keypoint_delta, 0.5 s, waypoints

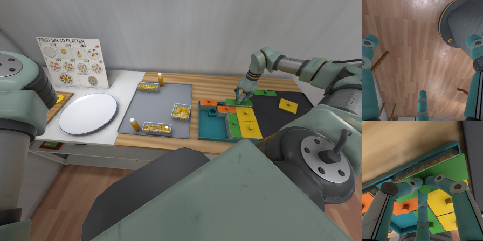R 339 502 504, -2 100 -1, 49 0 -87, 9, tips 0 -8 145, 12 7 145, -13 8 146. L -469 310 -36, 0 100 0, 85 0 52, 142, tips 0 82 147, 71 -41 147, -71 -41 147. Base. Head -31 54. Camera 584, 0 81 58, 100 0 0

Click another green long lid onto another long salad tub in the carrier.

R500513500498499503502500496t500519488i475489483m525485482 L500500500500500500500500500 B500500500
